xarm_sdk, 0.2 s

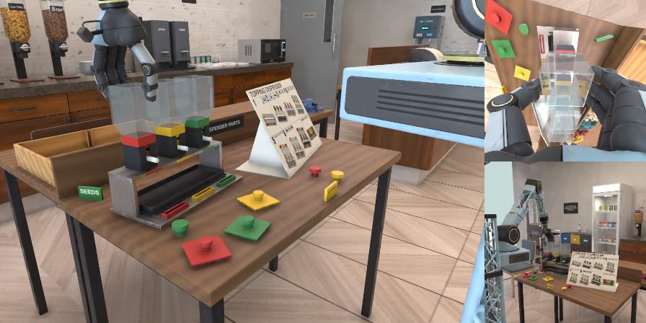R 631 403 304, 8 -15 -99, 93 38 2, 77, tips 0 -51 175, 30 49 178, 0 49 178, -30 49 178. Base. Camera -181 686 409, 76 -56 -33, -59 -81 -1
arm.set_servo_cartesian([631.2, 403.1, 303.7, 178.9, 9.6, 112.1])
arm.set_gripper_position(429)
arm.move_thumb(0.0, -50.9, 175.4)
arm.move_index(30.3, 49.4, 177.9)
arm.move_middle(0.0, 49.3, 178.0)
arm.move_ring(-30.3, 49.2, 177.9)
base.move(0.0, 0.0, 0.0)

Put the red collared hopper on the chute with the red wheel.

arm.set_servo_cartesian([631.3, 402.4, 301.5, 178.9, 9.7, 112.0])
arm.set_gripper_position(430)
arm.move_thumb(0.0, -51.2, 175.3)
arm.move_index(30.3, 49.1, 177.8)
arm.move_middle(0.0, 49.0, 177.9)
arm.move_ring(-30.3, 48.9, 177.8)
